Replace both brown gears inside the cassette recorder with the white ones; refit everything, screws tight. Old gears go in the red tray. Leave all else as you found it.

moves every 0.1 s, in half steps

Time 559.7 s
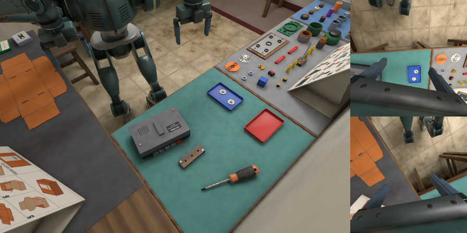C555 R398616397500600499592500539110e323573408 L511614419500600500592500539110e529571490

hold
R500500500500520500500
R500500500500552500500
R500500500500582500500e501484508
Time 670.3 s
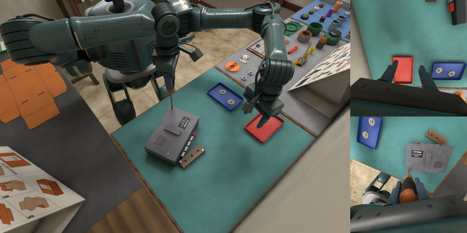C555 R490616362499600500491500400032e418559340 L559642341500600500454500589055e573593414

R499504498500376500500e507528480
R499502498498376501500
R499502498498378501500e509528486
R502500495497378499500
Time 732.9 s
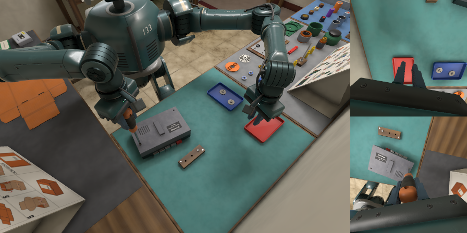C555 R461616325502600499466500406032e384565333 L559642340500600501455499589018e572594413

R499502498501382502500
R499502498500382500500e504520488
R499502498500382500500
R501502497500384500500
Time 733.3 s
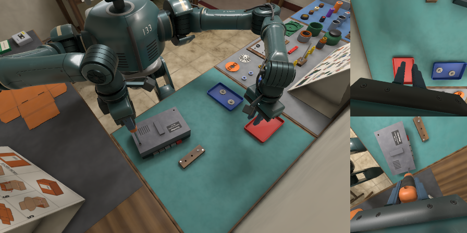C555 R461616324502600501548500412032e384570330 L559642340500600501455499589018e572594413

R501502497501384502500e509522486
R501502497501384502500
R502502499500382500500
R502502499500382500500e511520489
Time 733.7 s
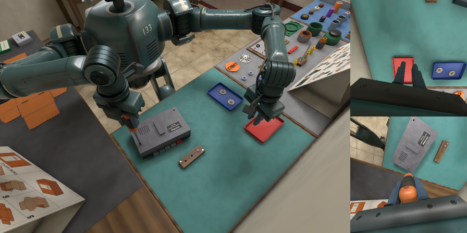C555 R461616324500600502597500477032e386575327 L559642340500600501455499589018e572594413

R502502499500382500500
R503502501500382500500
R503502501500386500500e510518492
R503502501500394500500e504498500
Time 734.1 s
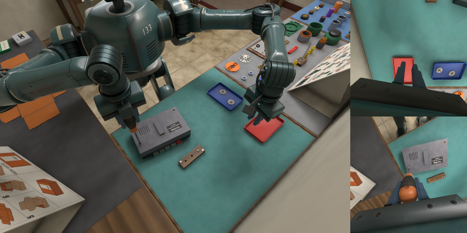C555 R462616324498600501583501556032e388579325 L559642340500600501455499589018e572594413

R501502502500410500500e501490504
R501502502500446500500
hold
hold
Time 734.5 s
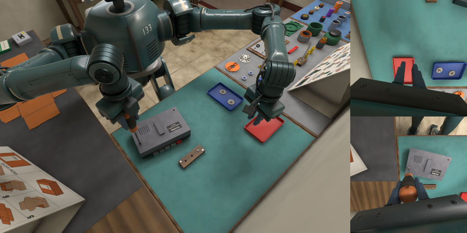C555 R462616324498600500561501579032e389578325 L559642340500600501455499589018e572594413

hold
R500494500
R500488500500506500500
R500486500500536500500
R500492500500570500500
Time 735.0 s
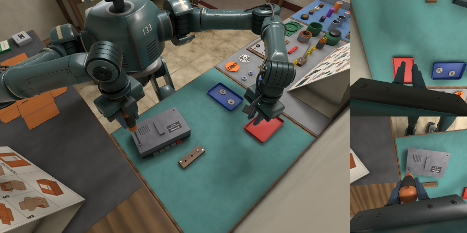C555 R462614324498600501573501568032e389577326 L559642340500600501455499589018e572594413

R499498498501594502500e495482508
R497500499501608502500
R497500499500616500500
R498500501498618501500e491474514
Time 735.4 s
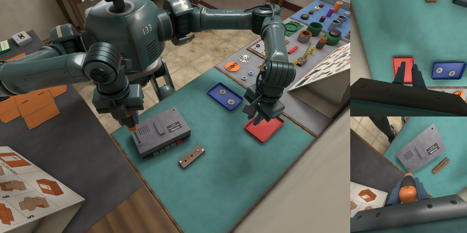C555 R461614324499600502600501497032e387573327 L559642340500600501455499589018e572594413

R498500501498618501500
R499498503500616500500
R498498501500616500500e491476514
R498500501500616500500
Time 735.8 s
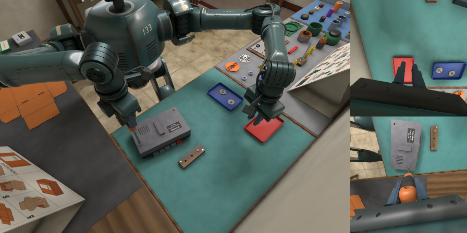C555 R461614324501600501565501424032e385568331 L559642340500600501455499589018e572594413

R499500503500616500500e495470519
R498500501500616500500
R500498500500616500500
R501498502498618501500e502470523
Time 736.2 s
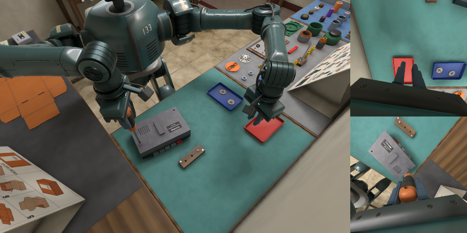C555 R460614324503600500488500401032e384562334 L559642340500600501455499589018e572594413

R501500504501616502500
R501500502500618500500e506466528
R501500502500618500500
R501498502498618501500
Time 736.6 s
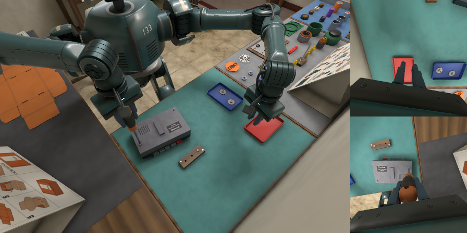C555 R461614325502600498417500444032e385556340 L559642340500600501455499589018e572594413

R503498501501618502500e516464530
R502500499500616500500
R502500499500618500500e516474524
R500500500498614501500e511488513
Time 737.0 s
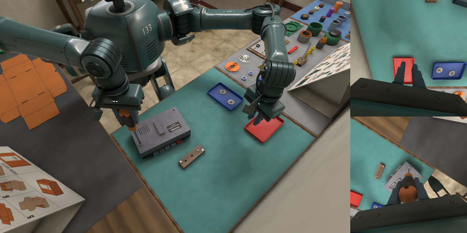C555 R461614324501600496403501523032e388549346 L559642340500600501455499589018e572594413

R502498499501606502500e507498502
R502498499500590500500
R502498499500554500500
hold
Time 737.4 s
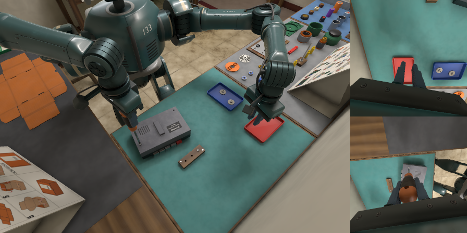C555 R461613324499600496427502569032e390548347 L559642340500600501455499589018e572594413

hold
R498500501500500500500
hold
R500500500
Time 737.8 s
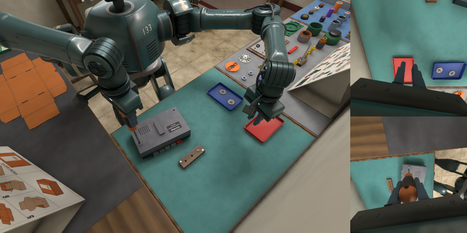C555 R461613324499600496428502569032e390548347 L559642340500600501455499589018e572594413

R500502500
R500504500
R500510500
R500514500501494502500
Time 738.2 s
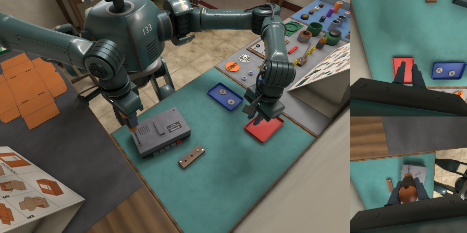C555 R461615324499600496427502569032e390548347 L559642340500600501455499589018e572594413

R500512500500466500500
R498506501500432500500
R497504499500404500500
R497504499500388500500
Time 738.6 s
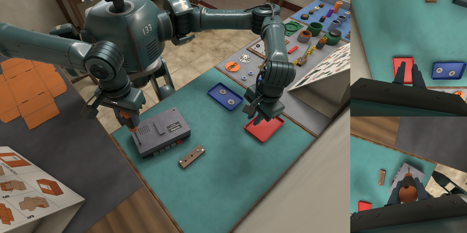C555 R461615325500600496403501524032e388552343 L559642340500600501455499589018e572594413

R497504499500382500500
R496504500500382500500e486534473
R497504497502382499500
R497504497500382500500
